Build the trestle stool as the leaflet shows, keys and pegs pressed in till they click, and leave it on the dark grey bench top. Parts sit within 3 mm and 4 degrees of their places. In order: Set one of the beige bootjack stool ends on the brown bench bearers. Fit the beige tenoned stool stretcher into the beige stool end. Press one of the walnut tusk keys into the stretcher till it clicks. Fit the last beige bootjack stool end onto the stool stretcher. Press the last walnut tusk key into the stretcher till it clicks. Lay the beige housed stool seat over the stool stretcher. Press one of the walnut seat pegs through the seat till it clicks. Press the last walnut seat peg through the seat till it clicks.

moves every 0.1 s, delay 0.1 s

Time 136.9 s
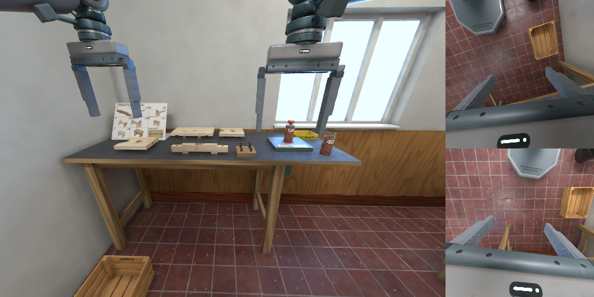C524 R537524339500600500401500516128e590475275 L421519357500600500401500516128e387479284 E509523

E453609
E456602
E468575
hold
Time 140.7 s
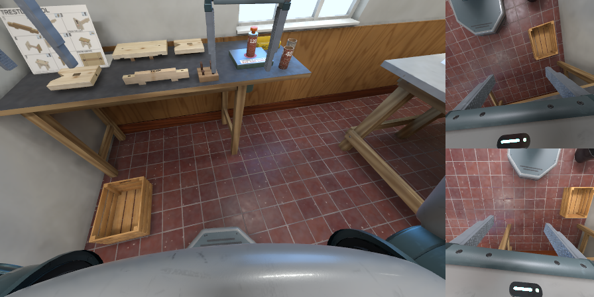C554 R510551349500600500400500493128e584473307 L393545340500600500400500493128e364480259 E496554

Re500480510 Le494480505
Re499481510 Le494480506
Re499481510 Le494481506
Re498481510 Le494481507
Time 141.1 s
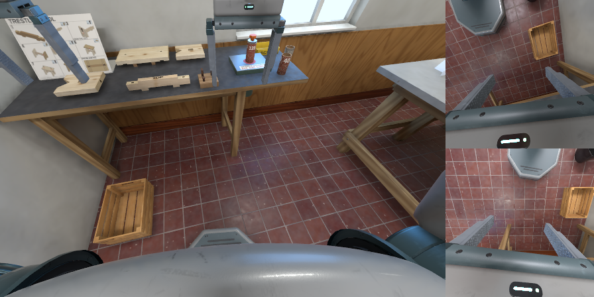C554 R510560349500600500400500493128e584475310 L393555340500600500400500493128e362483260 E496554

Re498481511 Le495481507
Re498481511 Le495481507
Re497481511 Le495481508
Re497481511 Le496481508
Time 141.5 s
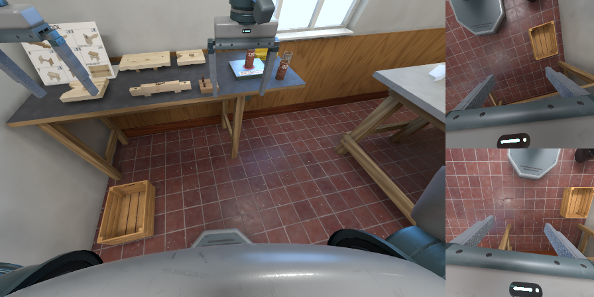C554 R510570348500600500400500493128e584477312 L393564340500600500400500493128e360486261 E496554

Re496482511 Le496481508
Re496483511 Le496481508
Re496483511 Le496481509
Re496483512 Le497481509
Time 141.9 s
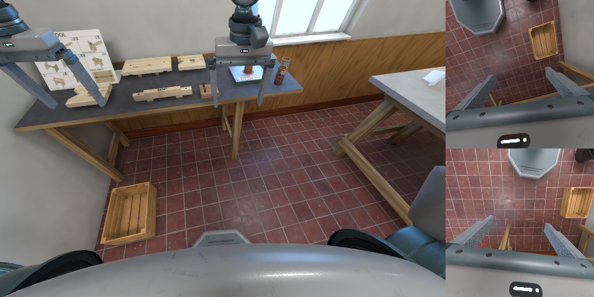C554 R510578348500600500400500493128e583480315 L393573340500600500400500493128e359489263 E496554

Re495483512 Le497481510
Re495483511 L502498499e497481510
Re494483511 Le497482510
Re494484511 Le498482510
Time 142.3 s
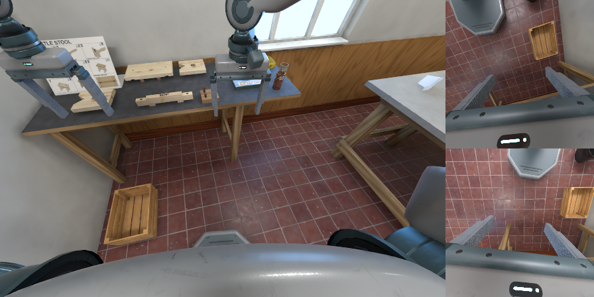C554 R510587348500600500400500493128e581483319 L393582340500600500400500493128e357492265 E496554

Re494484511 Le498482510
Re494485511 Le498482511
Re493485512 Le498482511
Re493486511 Le499484511
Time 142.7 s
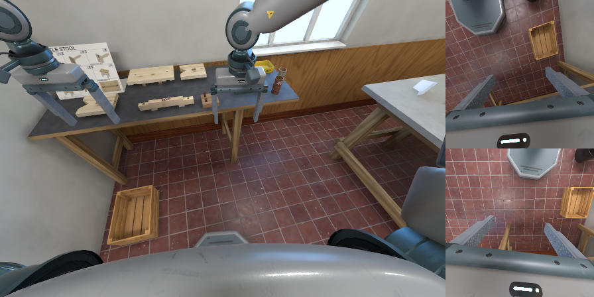C554 R510596348500600500400500493128e579486322 L393590340500600500400500493128e356494268 E496554

Re494488509 Le499486510
Re495491508 Le500488509
R501498499e496492507 Le500489508
Re496493507 L501497499e500490508
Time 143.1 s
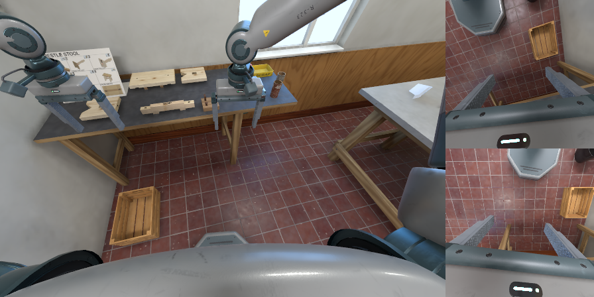C554 R510603348500600500400500493128e577489324 L393597339500600500400500493128e356496270 E496554

Re496494506 Le500491507
Re496495506 Le500493507
hold
R501498499e498497504 Le500495506
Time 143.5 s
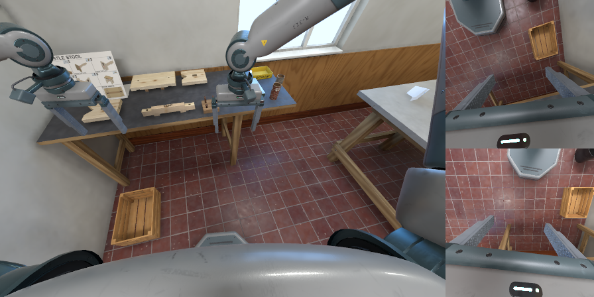C554 R510607348500600500400500493128e576490326 L393601339500600500400500493128e356498272 E496554

Re498498504
hold
hold
hold
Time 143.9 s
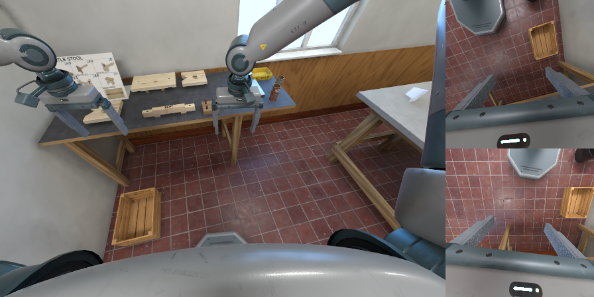C554 R510609348500600500400500493128e575491327 L393603339500600500400500493128e356498273 E496554

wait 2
B504501501
B510504504
B517507506
B523509508
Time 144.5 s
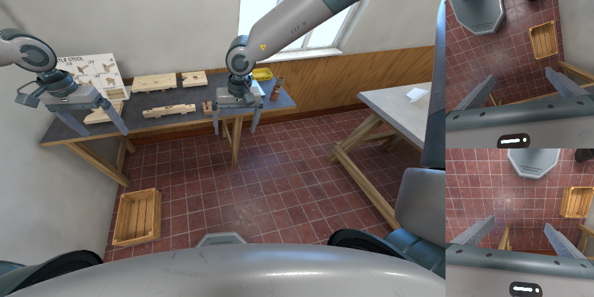C554 R510609349500600500400500493128e575491328 L393603340500600500400500493128e355498274 E496554

B529511510
B535513512
B539515513
B543516514
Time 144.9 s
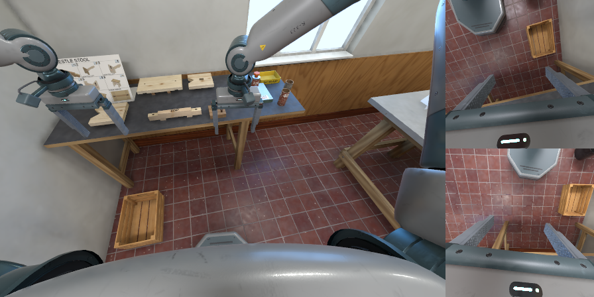C554 R510609349500600500400500493128e575491327 L393604340500600500400500493128e355498273 E496554

B547518516
B550519518
B552520518
B554521518
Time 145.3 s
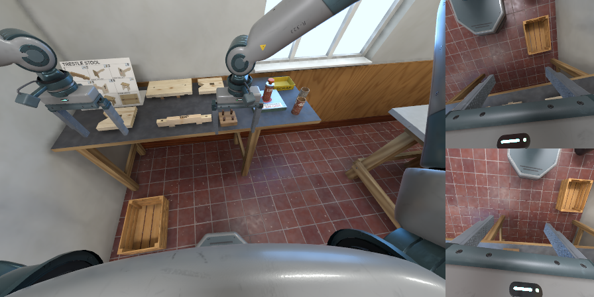C554 R510609349500600500400500493128e575491327 L393603340500600500400500493128e355498273 E496554

B556521519
B556521520
B555521519
B553521518
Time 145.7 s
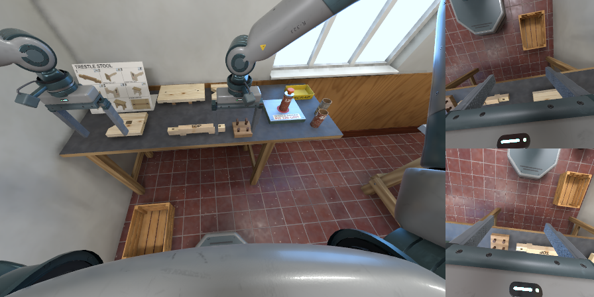C554 R510609348500600500400500493128e575491327 L393603339500600500400500493128e355498273 E496554

B551520518
B548519517
B545517516
B541515514
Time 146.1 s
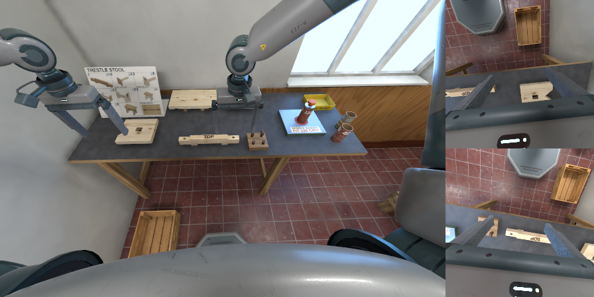C554 R510609348500600500400500493128e576491326 L393603339500600500400500493128e356498272 E496554

B537514513
B532512511
B526510509
B520507507
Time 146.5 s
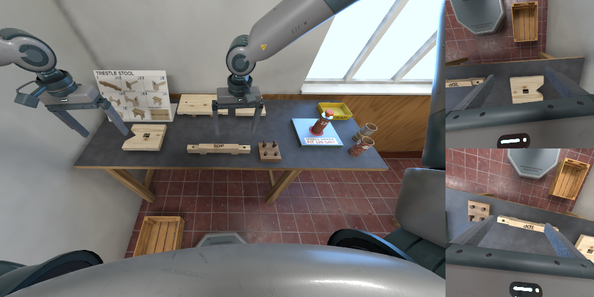C554 R510609348500600500400500493128e576491326 L393603339500600500400500493128e356498272 E496554

B514505505
B507503502
hold
hold
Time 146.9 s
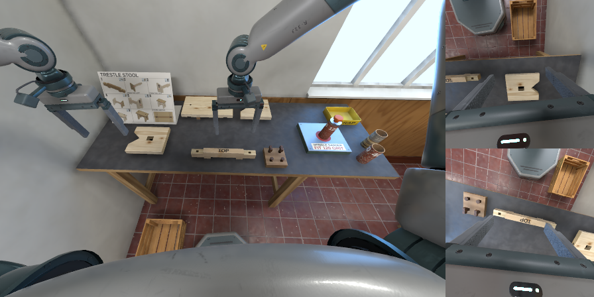C554 R511609348500600500400500493128e576491326 L394603339500600500400500493128e356498271 E496554

hold
hold
hold
R496496503509502506500e512499497 L501508502505498494500
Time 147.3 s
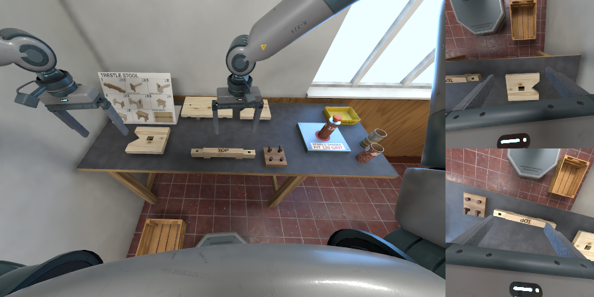C554 R510609348500600500400500493128e575491327 L393603340500600500400500493128e355498273 E496554

R491492504517504512491e524498493 L503516503510496487495
R481489502521507519500e534505495 L502523502515494481500
R472489500518510523485e538520503 L500526502518492477491
R465498499511514526500e539543515 L498528503519490475500
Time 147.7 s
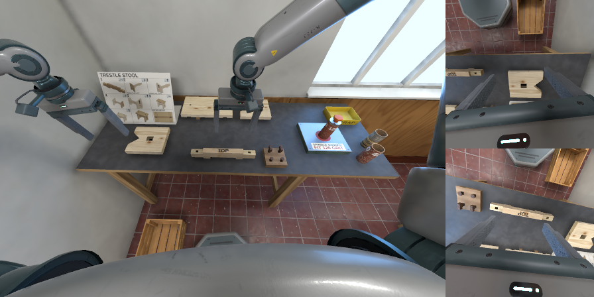C554 R508608349491599514400491496119e581490325 L393608340511599508401511490123e349505266 E496554

R463509502503517527491e534557522 L498529505519489474493
R467523505495520526500 L499529506518487474500
R473531507489522524490 L499527505517486474494
R481537507485524521500 L500526504515484474500
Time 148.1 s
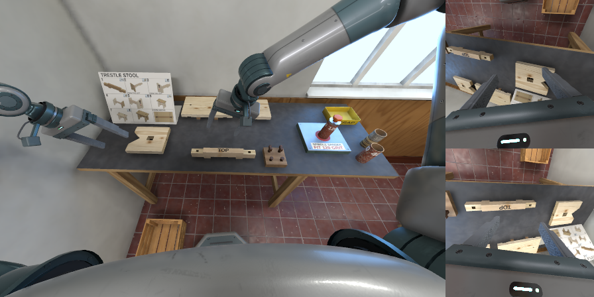C554 R497609351468591524407464511100e592505331 L393617342535589530410541485111e336529249 E496554

R488539507482525518490 L501525502514483474494
R495540507480525515500e516554511 L502524502513481475500
R500539509480525513495e516548507 L503524503512480476494
R504535509481523511500 L504521504510479479500
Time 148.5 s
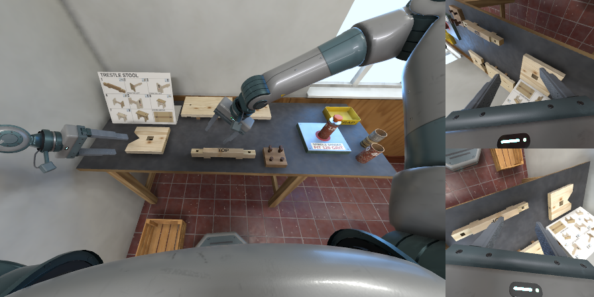C554 R491622353455587518424451543080e598524336 L393626344551569551429568479099e332553233 E496554

R506531509482521509500 L502520503509480482500e502515491
R509528509483520508500 L502518503507480484497e502520490
R511528510481521508500 L502519503507479486500
R514528511480523507500 L504519504506479486500
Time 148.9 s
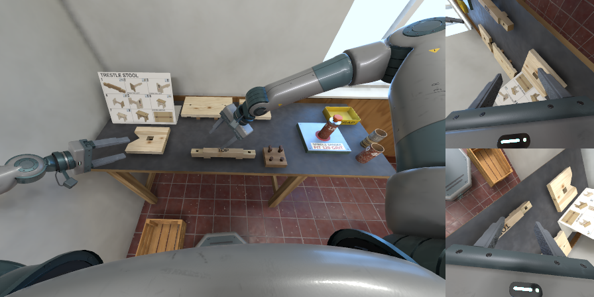C554 R492633356449585512443456569075e602537337 L394633345551551569452584473090e332560227 E496554

R516528511478525507500 L505518504506479488500
R518527511478526506500 L506517505506479489500
R518525511477527505500 L506519506507476490500
R516522510478526504500e508521497 L506522507507473490500
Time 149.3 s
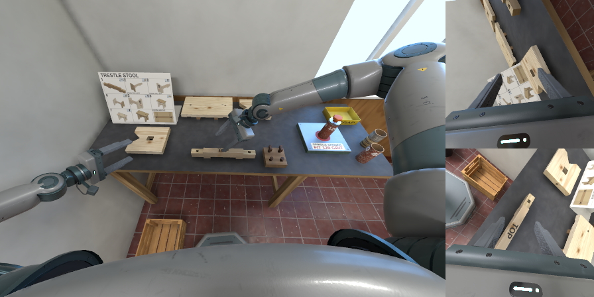C554 R497642360445583506467472590075e607546336 L395639348540540583471591470090e334571225 E496554

R512518507479526503500 L506525508507470492500
R506517504481523502500 L504526508507468494500
R498517502487516501500 L503525509508467496500
R492518500 L502524509508469498500
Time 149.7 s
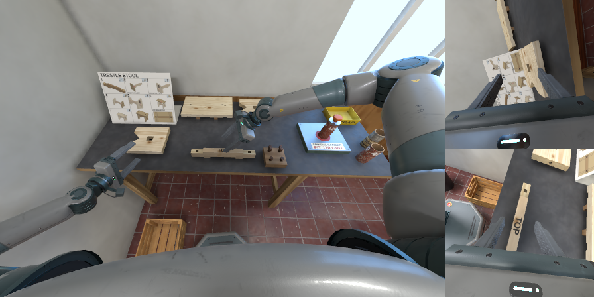C554 R500649363443582502495494600075e609552335 L396647351516529594490595472090e340592224 E496554

R491515500 L501523511506475500500
R493510500 L499522513504482501500
L498520516
R499502499 L497518516501495500500
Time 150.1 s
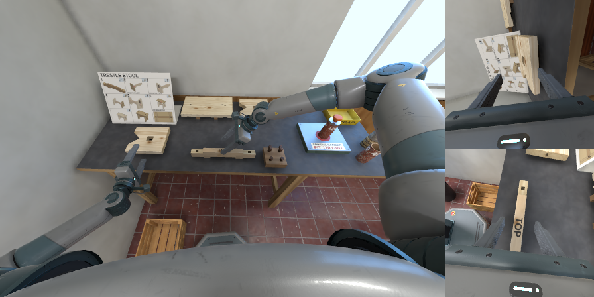C554 R498654363443582501503500600075e605556336 L396655354488522597498597478090e354617224 E496554

L498514513
L499509508
L500504504
hold
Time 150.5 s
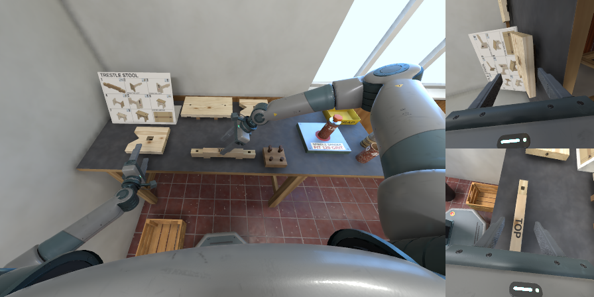C554 R497655363443582501503500600075e605556336 L395660359483521596499598478090e359623227 E496554

hold
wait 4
R501498498 L501498498
hold
hold
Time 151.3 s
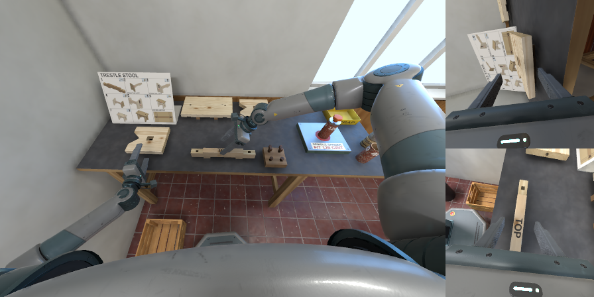C554 R497655363443582501503500600075e605556337 L395660360483521596499598478090e359624227 E496554

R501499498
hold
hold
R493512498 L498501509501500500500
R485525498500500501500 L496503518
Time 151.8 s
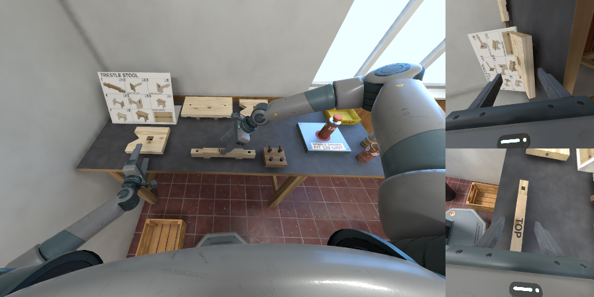C554 R498654363443582501503500600075e605556336 L395660359483521596499598478090e359623227 E496554

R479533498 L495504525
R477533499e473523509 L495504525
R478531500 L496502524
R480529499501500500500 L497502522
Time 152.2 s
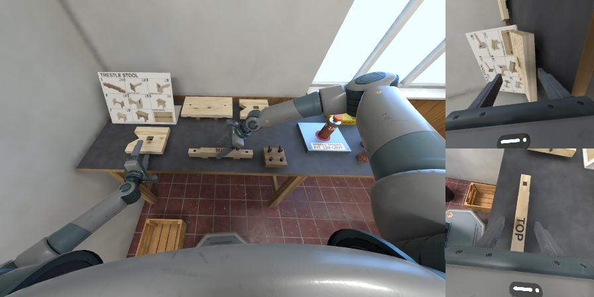C554 R491664363442582501502501600075e599562338 L394662367483520596500598479090e361626231 E496554

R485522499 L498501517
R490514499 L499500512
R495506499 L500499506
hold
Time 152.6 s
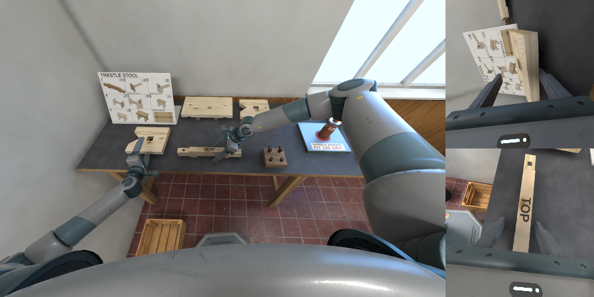C554 R486672363442582501502500600075e592568340 L393663373483520596500598479090e363627236 E496554

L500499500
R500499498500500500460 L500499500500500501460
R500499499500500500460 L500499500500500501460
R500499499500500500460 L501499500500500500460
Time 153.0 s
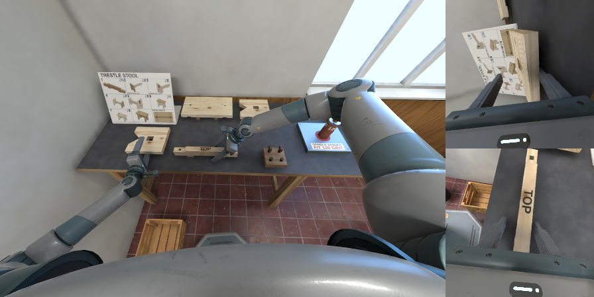C554 R486672363442582502502500600052e591568341 L393663373483521596499598479073e363627237 E496554

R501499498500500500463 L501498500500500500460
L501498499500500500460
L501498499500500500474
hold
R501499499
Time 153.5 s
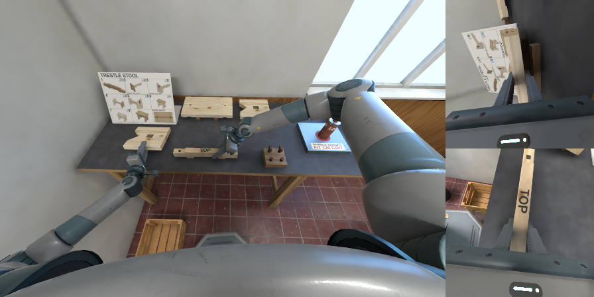C554 R486672363443582502503500600030e591568340 L393663373483521596499598479026e363627237 E496554

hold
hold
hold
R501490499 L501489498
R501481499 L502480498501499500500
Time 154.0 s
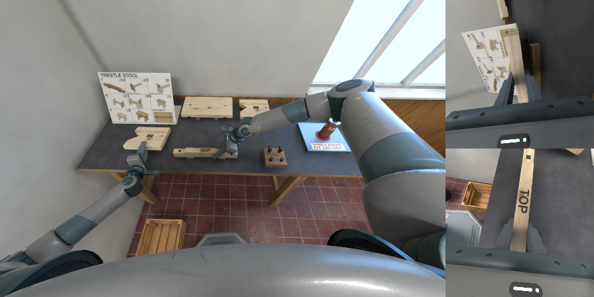C554 R486672363443582501502500600030e591568341 L393663373483521596499598479026e363627237 E496554

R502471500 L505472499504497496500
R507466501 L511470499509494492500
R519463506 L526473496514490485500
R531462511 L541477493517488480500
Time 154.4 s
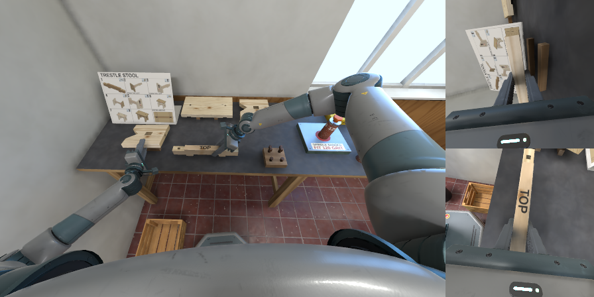C554 R487666363443582502502500600030e594563340 L394657373481520596503598480026e363626237 E496554

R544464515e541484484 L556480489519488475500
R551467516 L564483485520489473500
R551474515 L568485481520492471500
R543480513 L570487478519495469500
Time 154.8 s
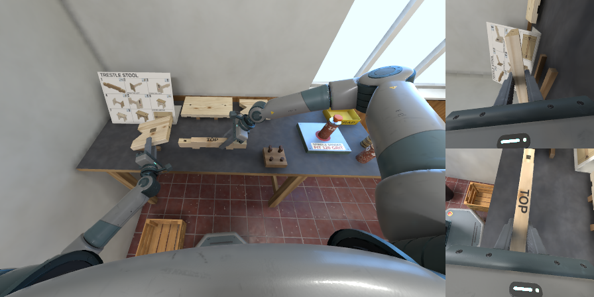C554 R498654368443582502502500600030e605557336 L409651371472508596529596501026e382642234 E496554

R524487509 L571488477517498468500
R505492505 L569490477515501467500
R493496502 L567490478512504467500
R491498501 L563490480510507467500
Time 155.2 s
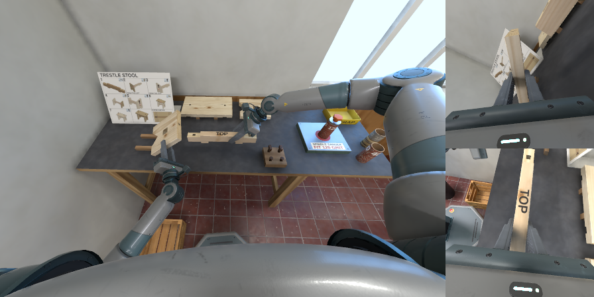C554 R508649372443582501502500600030e612556332 L430647364469501595560578519026e406654228 E496554

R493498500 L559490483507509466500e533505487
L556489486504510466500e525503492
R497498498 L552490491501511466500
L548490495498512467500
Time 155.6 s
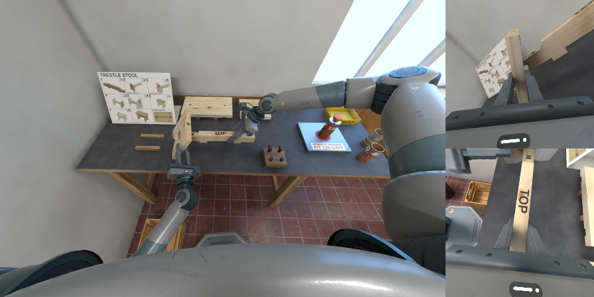C554 R506649372443582501502500600030e611556333 L450645358477504597586549518026e419657223 E496554

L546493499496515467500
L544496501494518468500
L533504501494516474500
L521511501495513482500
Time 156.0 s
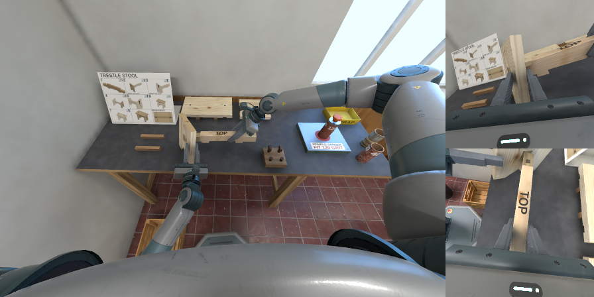C554 R507649373444582503505500600030e611555333 L462643358489514598598516509036e423658224 E496554

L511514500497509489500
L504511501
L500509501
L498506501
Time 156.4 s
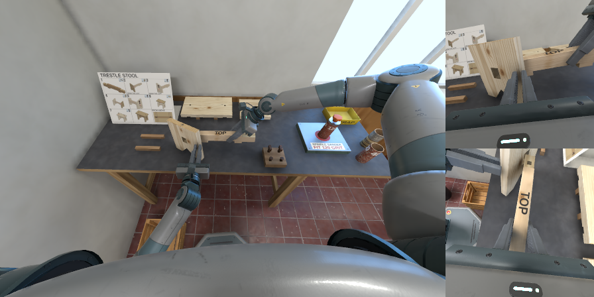C554 R505649373443582504505499600031e610555334 L468646358501518598600500499000e420657225 E496554

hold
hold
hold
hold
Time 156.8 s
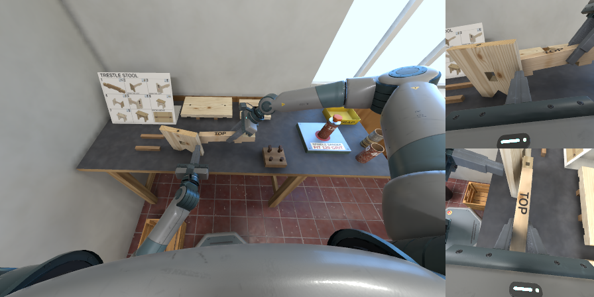C554 R505649373442582503504499600030e610556333 L468647358503518598600500497000e419657225 E496554

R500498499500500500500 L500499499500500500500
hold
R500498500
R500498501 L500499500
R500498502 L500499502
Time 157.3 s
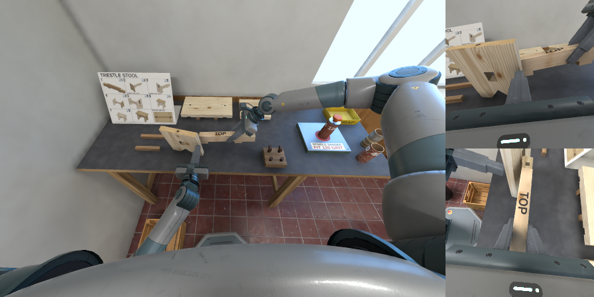C554 R505649373443582503504500600030e610556333 L468647358503519598600500497000e419657225 E496554

R500498503 L500499504
R500498504 L501499505
R501498504 L501499506
R501498505 L502499506
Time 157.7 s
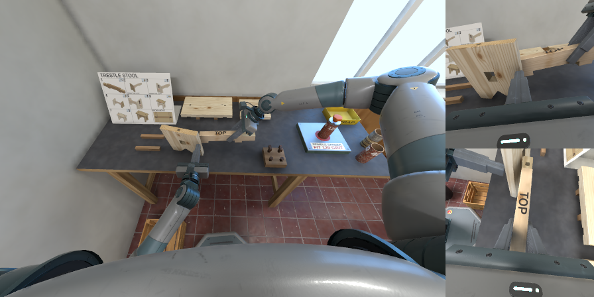C554 R505649374443582503504500600030e610556333 L469647360503519598600500497000e419657226 E496554

R501498504 L502499506
R501498503 L502499505
R500499502 L501499504
L500499503
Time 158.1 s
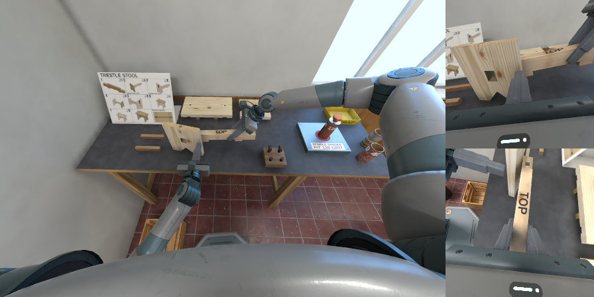C554 R506649376443582503504500600030e610557333 L469647362503519598600500497000e420657228 E496554

hold
R500498500
hold
hold
hold
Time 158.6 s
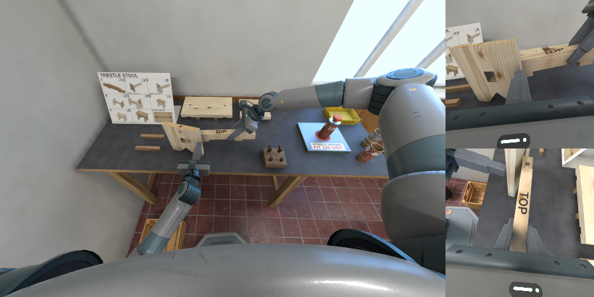C554 R506649376443582503504500600030e610557333 L469647363503519598600500497000e420657229 E496554

hold
hold
R498498499 L499499499
L498499499
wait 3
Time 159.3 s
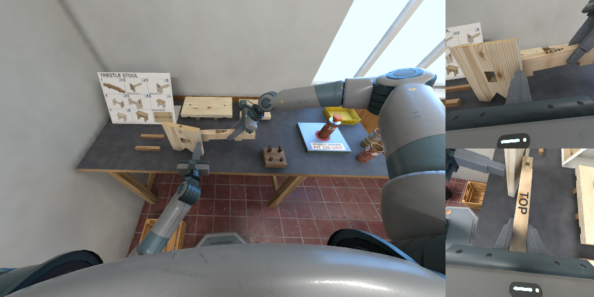C554 R506649376443582503504500600030e610557334 L469647363503519598600500497000e420657229 E496554

hold
R504498499 L498499490
R510498500 L495499481
R519498501500500502500 L491499475502502501500
R528498500 L487499475504505503510
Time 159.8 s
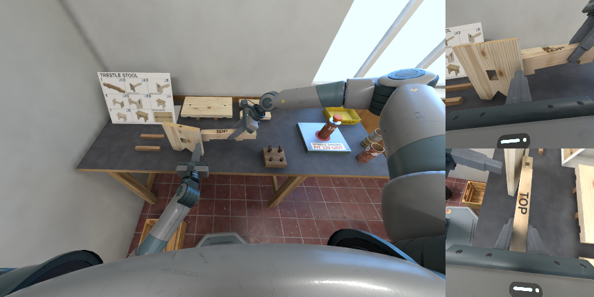C554 R508649377443582503504500600030e611557333 L468647360503519598600500497000e419657227 E496554

R535498499500500504500 L477499482506510505509
R539497498500500504500 L465500489507514507510
R541498497499499505500 L451500499507518509500
R540497496499499505500 L442500505506522510524
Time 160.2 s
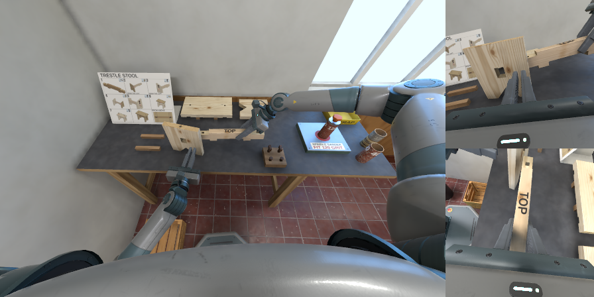C554 R518649377440580502504500600030e619561328 L460647355513513598599506486019e406653221 E496554

R535498496499499505500 L437499511505525511500
R529497496e519506483 L435498514503527511513
R520498497500500503500e512503489 L437496516500529511500
L441495516497531511513
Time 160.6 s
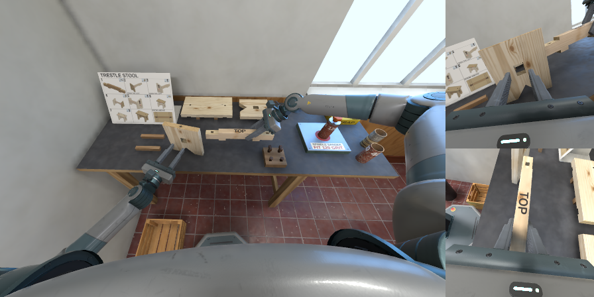C554 R530649376436577501503501600030e628564320 L442648358538511592590519461045e373636225 E496554

L448492516495532511500e434422546
L454492516493533510512e455436547
R500498499500500500500 L464493515491534510500
L472493514490534509500
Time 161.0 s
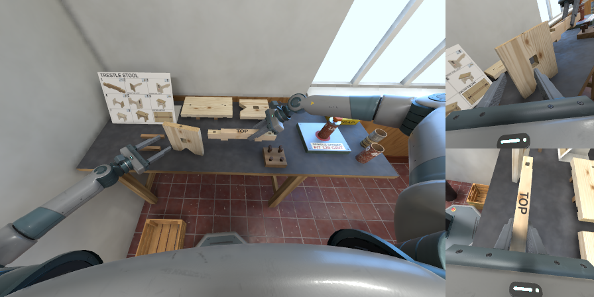C554 R532649376435576501503501600030e630564318 L426646364566520573568525431070e350612238 E496554

L481490514490534507500
L488489514489533506500
L496488514489534505500
L502488514488534504500
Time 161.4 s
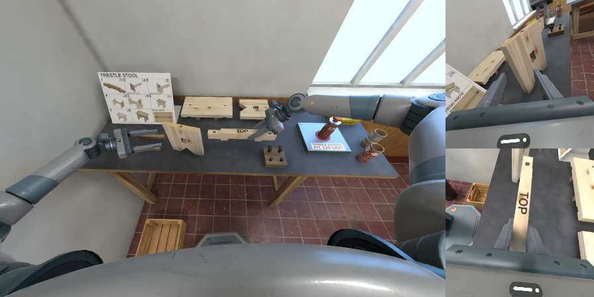C554 R532649376436577501503501600030e630564318 L419643370585532541536521409070e348603256 E496554

L507488514489533504500
L511489513489532503500
L512492511490530502500
R501498498 L512496508491527501500
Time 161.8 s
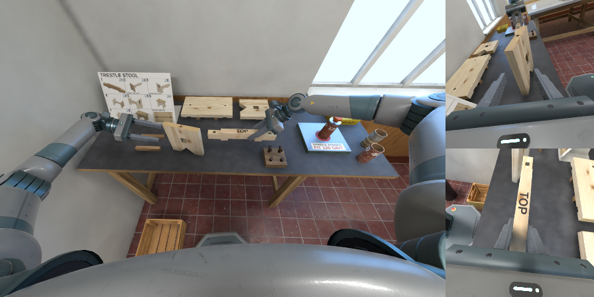C554 R532649376436577501503501600030e630564318 L420641374592538505501509400070e359600283 E496554

L510500506492521501500
L509504504494515500500
L506506503497510500500
L505506501
